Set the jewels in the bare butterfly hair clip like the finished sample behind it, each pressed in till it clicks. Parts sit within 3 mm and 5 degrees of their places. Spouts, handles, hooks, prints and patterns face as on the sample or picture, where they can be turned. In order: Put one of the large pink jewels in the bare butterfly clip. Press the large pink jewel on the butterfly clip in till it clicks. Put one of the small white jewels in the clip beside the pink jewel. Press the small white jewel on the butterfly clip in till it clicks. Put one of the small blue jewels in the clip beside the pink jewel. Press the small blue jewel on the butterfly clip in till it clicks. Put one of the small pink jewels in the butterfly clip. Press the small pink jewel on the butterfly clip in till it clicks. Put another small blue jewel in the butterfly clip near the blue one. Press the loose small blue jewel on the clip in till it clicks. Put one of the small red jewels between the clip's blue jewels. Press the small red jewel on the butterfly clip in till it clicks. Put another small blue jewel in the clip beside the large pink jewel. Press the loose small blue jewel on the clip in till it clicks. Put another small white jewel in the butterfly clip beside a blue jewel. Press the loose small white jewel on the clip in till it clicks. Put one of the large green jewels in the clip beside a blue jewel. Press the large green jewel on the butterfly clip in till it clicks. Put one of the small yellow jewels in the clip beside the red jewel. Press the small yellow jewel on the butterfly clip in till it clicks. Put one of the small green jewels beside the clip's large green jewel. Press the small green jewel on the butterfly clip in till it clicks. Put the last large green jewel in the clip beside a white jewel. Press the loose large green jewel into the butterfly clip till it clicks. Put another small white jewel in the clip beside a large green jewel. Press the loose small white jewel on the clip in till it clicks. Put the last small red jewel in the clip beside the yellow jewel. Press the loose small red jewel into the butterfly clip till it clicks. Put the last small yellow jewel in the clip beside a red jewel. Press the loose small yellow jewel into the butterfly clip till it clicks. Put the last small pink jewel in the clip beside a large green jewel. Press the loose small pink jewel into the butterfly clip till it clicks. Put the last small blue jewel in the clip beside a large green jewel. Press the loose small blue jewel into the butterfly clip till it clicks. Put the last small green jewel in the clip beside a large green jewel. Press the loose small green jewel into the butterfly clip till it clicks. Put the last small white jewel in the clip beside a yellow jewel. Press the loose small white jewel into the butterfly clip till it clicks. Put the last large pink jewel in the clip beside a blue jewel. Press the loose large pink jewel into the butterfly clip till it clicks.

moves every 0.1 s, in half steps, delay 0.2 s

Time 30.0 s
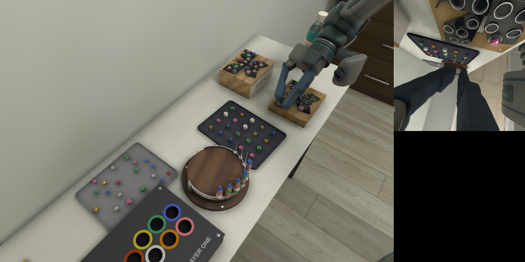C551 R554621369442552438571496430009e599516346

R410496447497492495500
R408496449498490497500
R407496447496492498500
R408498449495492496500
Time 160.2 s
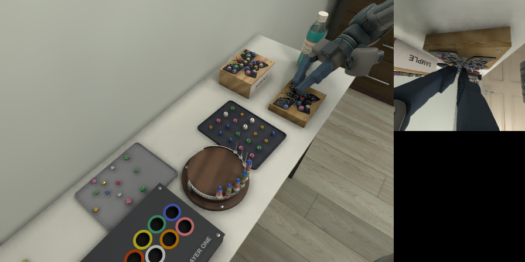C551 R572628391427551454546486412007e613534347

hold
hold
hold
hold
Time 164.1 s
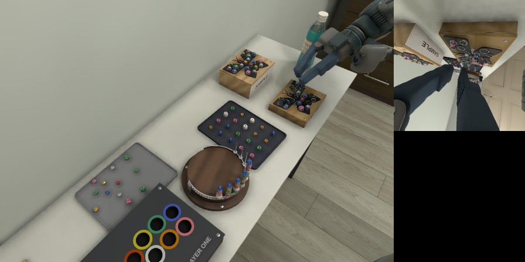C551 R572620393424551461546501411014e615526345

R411496449497484499500
R408498446497484499500
R407498444499484498500
R408496446500484500500
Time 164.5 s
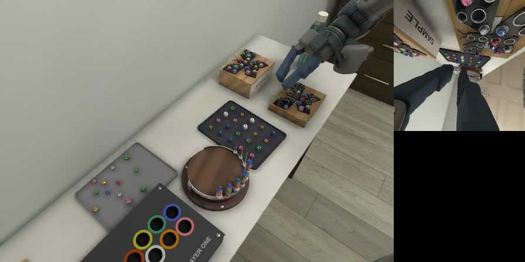C551 R557618384428552453554499416014e604522344

R410496445500484500500
R413498442497484499500
R413496442497484499500
R416496443499484498500
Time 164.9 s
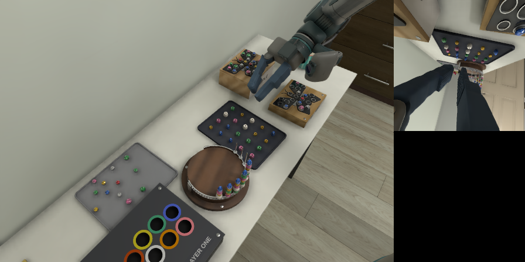C551 R537619373435552445564498423014e590519342

R419496441499484498500
R421498440499484498500
R423498439497486499500
R424498437497486499500
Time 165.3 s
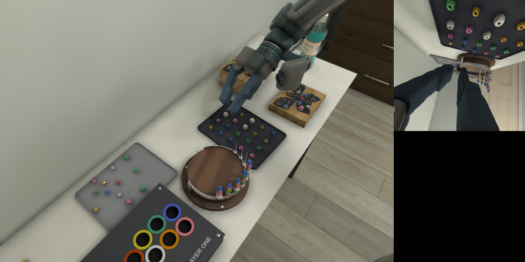C551 R522619363442552438571496430014e577518338

R426496436499484498500
R428496435499484498500
R429498434499484498500
R433502432499484498500
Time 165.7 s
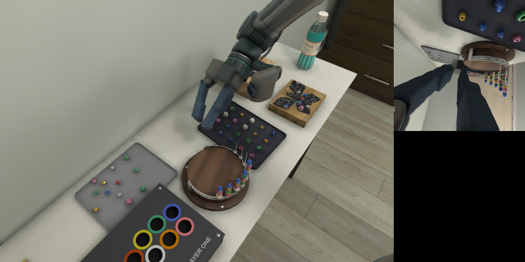C551 R506619350450551431579494438014e564518333

R433506432499484498500
R436516432499486498500
R436526432499486498500
R439532435499486498500
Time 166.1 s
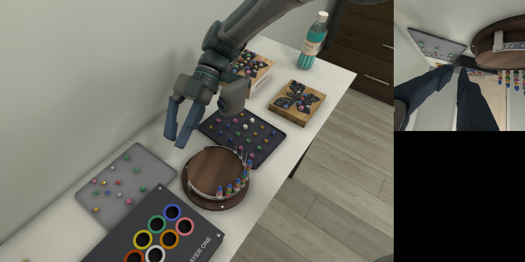C551 R489620335461552424586492450014e552519327

R446534440500486500500
R459530453500490500500
R471524464500494500500
R483514478500496500500
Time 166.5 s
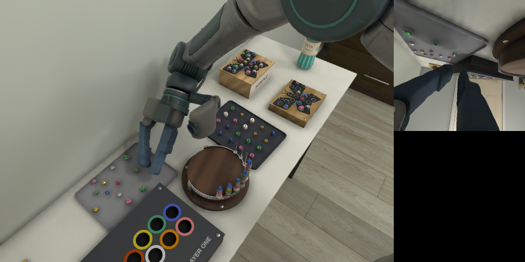C551 R477625323469552420590490458014e541527322

R492508488
R498502497
hold
hold
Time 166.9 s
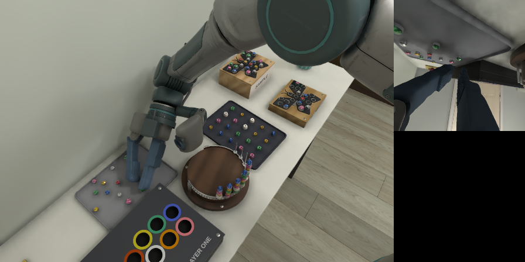C551 R472630317473552419592490463014e537531320

hold
R499504496
R497512492
R499516491
R500514493498500501500
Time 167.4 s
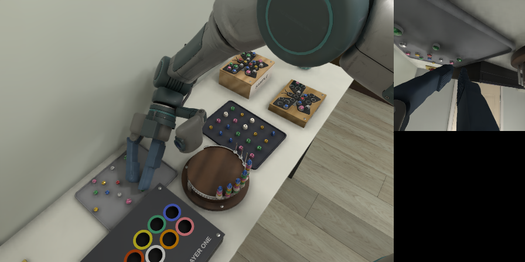C551 R471631317473552419592490463014e537531320

R499510496
R501508497500500500500
R501504497
R501502497
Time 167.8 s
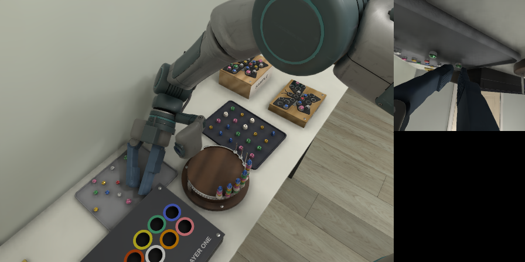C551 R471634316473551418592490463014e536535320

R499500498
hold
R499500498
hold
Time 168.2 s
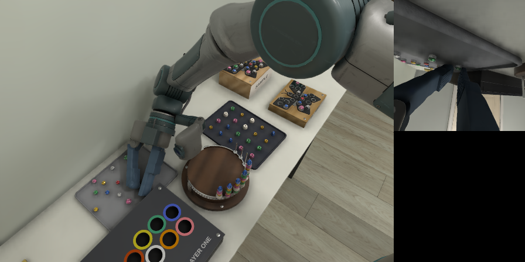C551 R471635316473551418592490463014e536535320

hold
R499500498500500500496
hold
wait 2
R499500498503500501497
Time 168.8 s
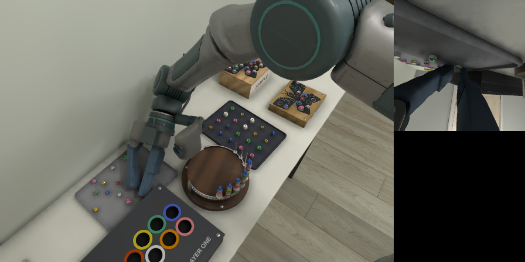C551 R471635316473551418592489463011e536536320

hold
hold
R501500497500502500495
hold
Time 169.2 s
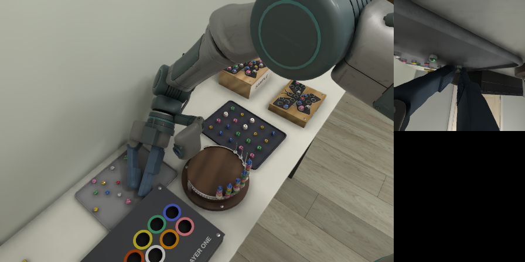C551 R471635316473551418592490463010e535536320

R501500497501500502500
R501500497501500502510
hold
R501496497500500500497
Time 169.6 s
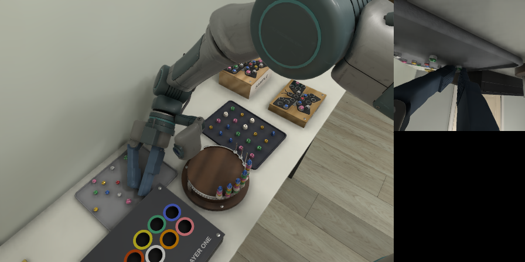C551 R471636316473551418592490463010e536536320

R501492497500500500490
R500486500
R503476501
R504478502
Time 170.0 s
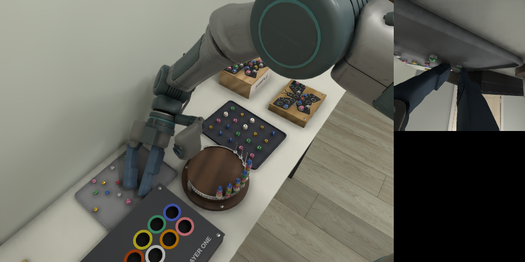C551 R471635316473551418592490463020e536535320

R503486501
hold
hold
R502496496500500500504
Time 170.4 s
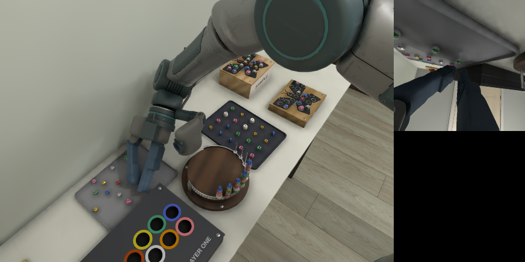C551 R471632316472551418592490462010e536533320

hold
hold
hold
hold
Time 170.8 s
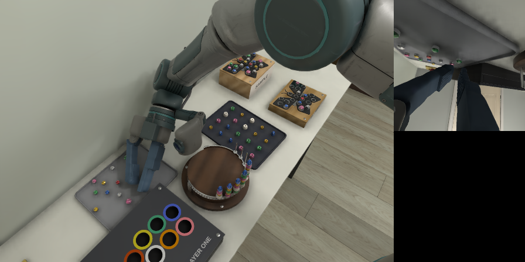C551 R471632316472551418592490462014e536532320

hold
R501500494
R500502493
R500508493
R501512497
R501512497
R501508497
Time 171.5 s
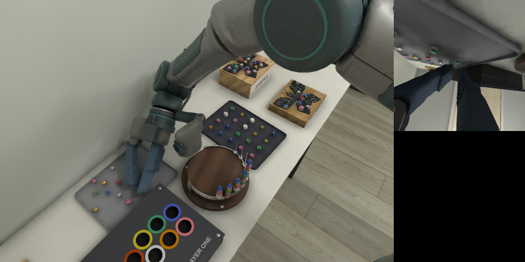C551 R471633316472551418592490462014e536533320

R501504497
hold
R499500498
hold
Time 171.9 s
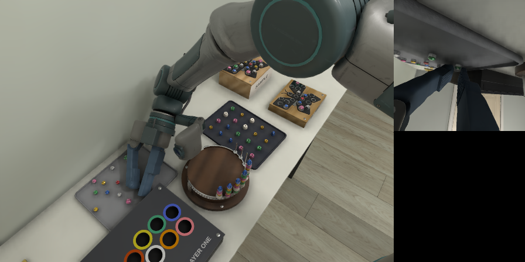C551 R471635315472551418592490463014e536535320

R499498498
hold
hold
hold
R501498497500500500496
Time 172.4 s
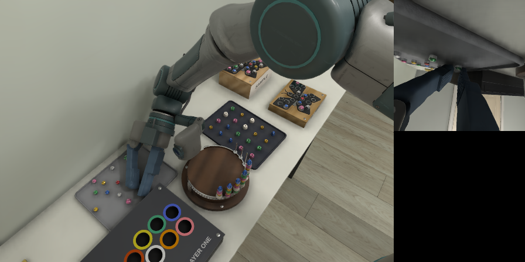C551 R471635316472551418592490463014e536536320

R502498499
hold
R502498499501500502497
hold
hold
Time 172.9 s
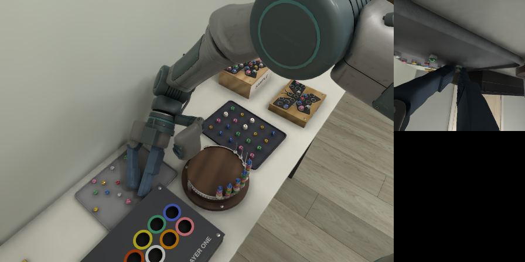C551 R470635316472550418592490463011e536536320

R501494497
R501488497500500500500
R502480499
R503476501
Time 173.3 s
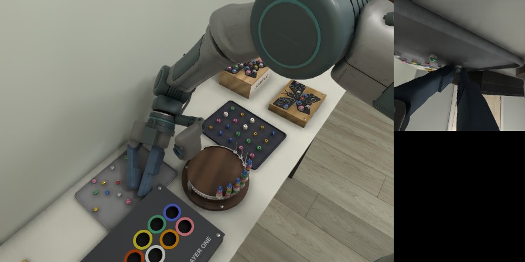C551 R471635316472550418592490463010e536535320

R503480501
hold
hold
hold
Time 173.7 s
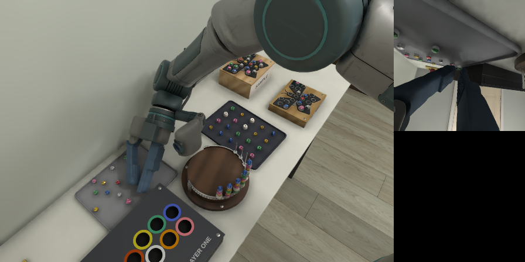C551 R471632316472550418592490462010e536533320

R503482498
R509464503498502501500
R526444517500506500500
R544438530500508500500
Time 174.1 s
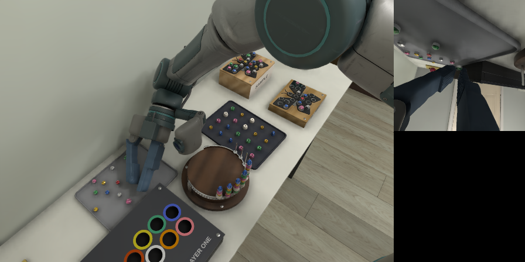C551 R471630316472550418592490462010e536532320

R566442545500512500500
R582456554500514500500
R589472558500516500500
R590484560500516500500
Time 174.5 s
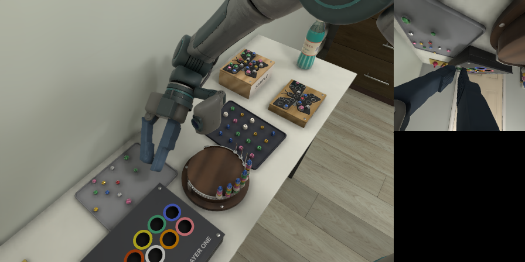C551 R481619324466550420589490456010e544520322

R589494561499516498500
R589496561502516499500
R588498559502516499500
R589498558500516500500
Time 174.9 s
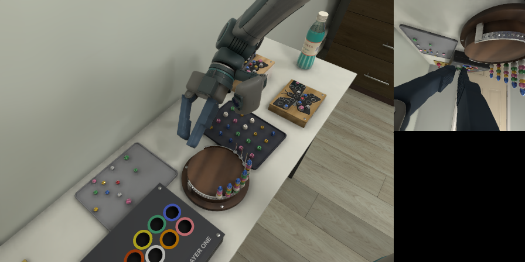C551 R500616337456550425583490445010e558514328

R588498559499516498500
R589498558499516498500
R588498559502516499500
R589498561502516499500
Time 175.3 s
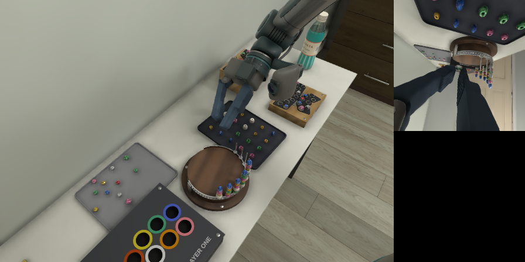C551 R516616348449550430577490437010e572513334

R589498561502516499500
R589498561500516500500
R589504558500518500500
R588510559500518500500
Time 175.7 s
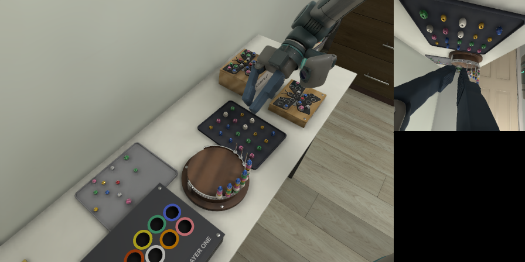C551 R534616361441550437568490428010e586514339

R583518555502516499500
R575526551501514497500
R560526539499512498500
R545522528500508500500
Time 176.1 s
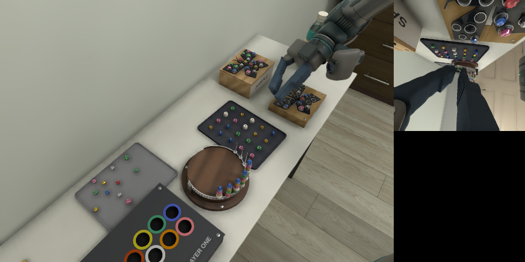C551 R552618374433550445559490420010e600519343

R526514517
R513506508502502499500
R504502499
hold
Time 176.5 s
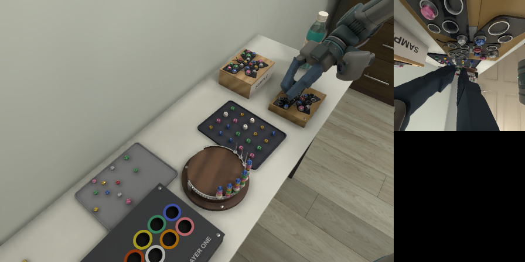C551 R562623381430550449554489417010e607525345

hold
hold
R499508498
R499516498
R501518497
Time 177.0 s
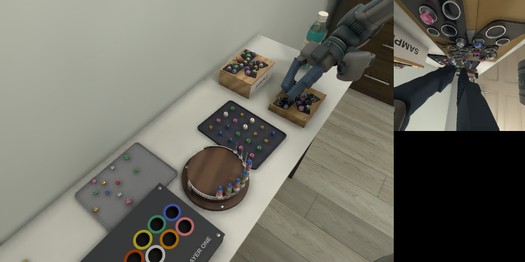C551 R563624381430551449553489416010e607526345

R502512499
R501510497
R501506497
hold
